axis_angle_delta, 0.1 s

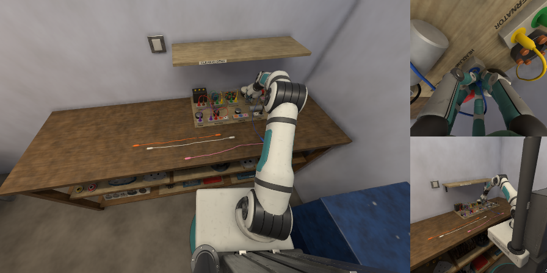R 841 -171 65, 49 -2 -87, 87 -2 49, 7, tips 0 -12 143, 10 -3 148, 7 8 146, -6 9 145, -11 -2 148. Base. Camera 15 184 724, 58 -2 -81, -3 -100 0

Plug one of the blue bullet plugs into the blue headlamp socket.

position: 0.1 0.0 -0.8; rotation: 0.30 0.94 0.17 0.2; gripper: 2.3; thumb: 0.0 2.1 -1.6; index: -4.1 1.3 -3.9; middle: -2.2 -2.9 -3.2; ring: 2.1 -2.9 -3.1; little: 4.1 1.1 -3.8
